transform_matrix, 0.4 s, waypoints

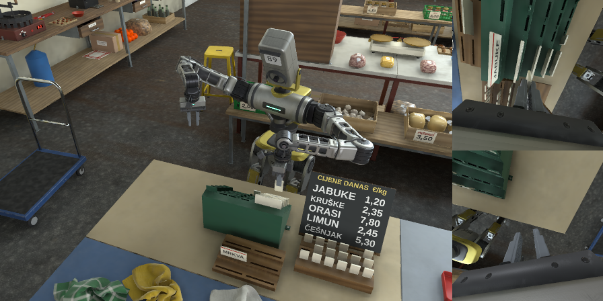R 371 -269 374, 1 0 -100, 69 -73 1, 24. L 398 196 264, 0 0 -100, -97 -25 0, 5. Base. Camera 1429 650 1235, -66 -46 -59, -57 82 0
right matrix: 0.727 0.687 0.007 0.371 0.687 -0.727 -0.004 -0.269 0.003 0.008 -1.000 0.374; gripper: 0.024
left matrix: 0.248 -0.969 0.002 0.398 -0.969 -0.248 0.004 0.196 -0.004 -0.003 -1.000 0.264; gripper: 0.005
base: 0.000 0.000 0.000

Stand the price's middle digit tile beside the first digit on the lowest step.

right matrix: 0.727 0.687 0.007 0.371 0.687 -0.727 -0.003 -0.269 0.003 0.007 -1.000 0.374
left matrix: 0.248 -0.969 0.001 0.350 -0.969 -0.248 0.000 0.063 0.001 -0.001 -1.000 0.253; gripper: 0.000
